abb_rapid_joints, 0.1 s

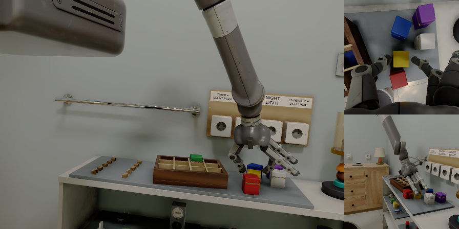R joints 7 70 -17 82 76 17 -6, 746 -216 79, 41 -8 -91, 8 -99 13, 53, tips 0 -39 176, 30 124 157, 0 37 178, -30 125 157. Torso joints 944. Camera -190 -338 323, 90 43 -9, 43 -90 7
MoveAbsJ [7.0,70.3,-16.8,81.8,75.6,17.5,-6.1], vmax, fine, tool0;
g_MoveTo 52.7;
Set_thumb [0.0,-39.0,175.6];
Set_index [30.3,124.5,157.2];
Set_middle [0.0,36.9,177.8];
Set_ring [-30.3,124.7,157.1];
Set_torso [943.7];

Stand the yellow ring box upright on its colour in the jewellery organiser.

MoveAbsJ [7.5,70.7,-16.1,81.5,76.4,16.9,-6.9], vmax, fine, tool0;
g_MoveTo 43.8;
Set_thumb [0.0,-34.0,175.6];
Set_index [30.3,124.5,157.5];
Set_middle [0.0,31.9,177.8];
Set_ring [-30.3,123.9,156.8];
